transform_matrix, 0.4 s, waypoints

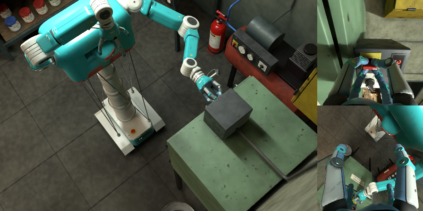R 290 21 446, 0 0 -100, 0 100 0, 126, tips 0 -73 123, 72 0 123, 0 72 123, -72 0 123. L 709 260 248, 100 -1 -1, 1 72 69, 12, tips 0 13 122, 14 0 123, 0 -13 124, -13 0 122. Camera 1061 -228 1479, -37 19 -91, 61 79 -8
right matrix: -1.000 0.000 -0.002 0.290 0.000 1.000 0.001 0.021 0.002 0.001 -1.000 0.446; gripper: 0.126; thumb: 0.000 -0.073 0.123; index: 0.072 0.000 0.123; middle: 0.000 0.072 0.123; ring: -0.072 0.000 0.123
left matrix: 0.004 0.012 1.000 0.709 0.694 0.720 -0.011 0.260 -0.720 0.693 -0.006 0.248; gripper: 0.012; thumb: 0.000 0.013 0.122; index: 0.014 0.000 0.123; middle: 0.000 -0.013 0.124; ring: -0.013 0.000 0.122

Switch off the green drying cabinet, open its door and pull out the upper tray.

right matrix: -1.000 0.000 -0.001 0.290 0.000 1.000 0.001 0.022 0.001 0.001 -1.000 0.446
left matrix: 0.001 0.003 1.000 0.709 0.661 0.750 -0.003 0.261 -0.750 0.661 -0.001 0.249; gripper: 0.000; thumb: 0.000 -0.005 0.110; index: -0.017 -0.001 0.100; middle: 0.000 0.018 0.099; ring: 0.016 -0.001 0.101
